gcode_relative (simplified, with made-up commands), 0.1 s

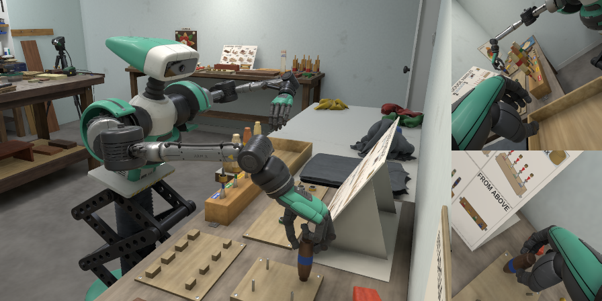R 736 -362 98, 0 0 -100, 94 34 0, 25, tips 15 28 124, 23 68 125, 6 67 125, -10 40 66, -21 39 59. L 427 291 149, 3 -34 -94, -8 94 -34, 34, tips 15 -22 125, 21 -71 125, 4 -71 126, -12 -72 122, -27 -74 109. Base. Camera 901 -1038 524, -43 84 -32, 89 45 0

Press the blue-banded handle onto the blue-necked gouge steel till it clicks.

T1 G91 G1 X0.3 Y0.1 Z2.5 A0.0 B0.0 C0.0 S5.7
T1 M100 (thumb) 1.6 9.7 -5.7
T1 M100 (index) -0.3 -6.4 -2.5
T1 M100 (middle) 0.0 -5.7 -2.7
T2 G91 G1 X0.0 Y0.0 Z0.0 A0.0 B0.0 C0.0 S34.2
